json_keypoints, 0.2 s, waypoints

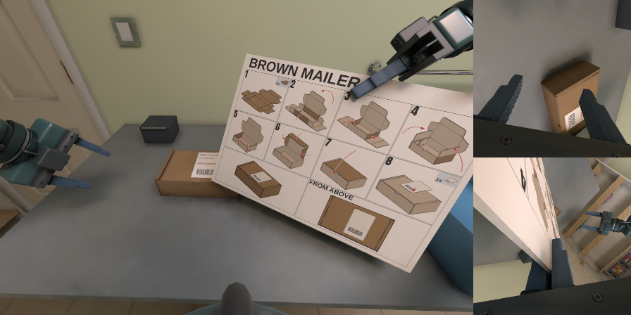R 443 -216 316, 0 77 -63, -79 39 47, 3. L 429 324 149, 52 -25 -82, 72 -39 57, 70. Base. Head 0 38. Camera 116 0 421, 79 0 -61, 0 -100 0
{"right": {"points": [443.6, -309.0, 391.7, 452.4, -220.7, 310.2, 434.4, -211.9, 321.0]}, "left": {"points": [367.5, 354.3, 246.9, 461.8, 306.8, 174.4, 397.1, 341.3, 123.0]}, "base": [0.0, 0.0, 0.000], "head": [0.000, 0.658]}

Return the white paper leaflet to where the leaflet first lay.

{"right": {"points": [435.2, -300.0, 391.4, 431.3, -210.5, 310.9, 414.6, -204.9, 320.5]}, "left": {"points": [367.6, 354.5, 247.2, 461.9, 307.0, 174.7, 397.2, 341.5, 123.2]}}
